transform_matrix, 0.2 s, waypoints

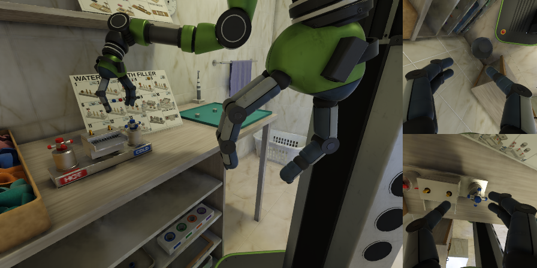R 529 -231 179, -1 -2 -100, -50 -87 2, 69, tips 0 -45 146, 12 41 146, -12 42 146. L 210 221 202, 38 -1 -93, -93 0 -38, 60, tips 0 39 145, 12 -38 146, -12 -38 146. Base. Camera 286 413 314, -4 -93 -36, -100 5 -2
right matrix: 0.868 -0.497 -0.011 0.529 -0.497 -0.867 -0.020 -0.231 0.000 0.023 -1.000 0.179; gripper: 0.069; thumb: 0.000 -0.045 0.146; index: 0.012 0.041 0.146; middle: -0.012 0.042 0.146
left matrix: -0.004 -0.927 0.375 0.210 -1.000 0.002 -0.005 0.221 0.004 -0.375 -0.927 0.202; gripper: 0.060; thumb: 0.000 0.039 0.145; index: 0.012 -0.038 0.146; middle: -0.012 -0.038 0.146
base: 0.000 0.000 0.000

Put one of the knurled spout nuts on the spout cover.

right matrix: 0.918 0.340 0.204 0.431 0.376 -0.910 -0.173 -0.387 0.127 0.235 -0.964 0.149; gripper: 0.040; thumb: 0.000 -0.030 0.146; index: 0.012 0.029 0.147; middle: -0.012 0.029 0.146
left matrix: -0.004 -0.927 0.375 0.210 -1.000 0.003 -0.004 0.221 0.002 -0.375 -0.927 0.202; index: 0.012 -0.039 0.147; middle: -0.012 -0.039 0.147
base: 0.000 0.000 0.001
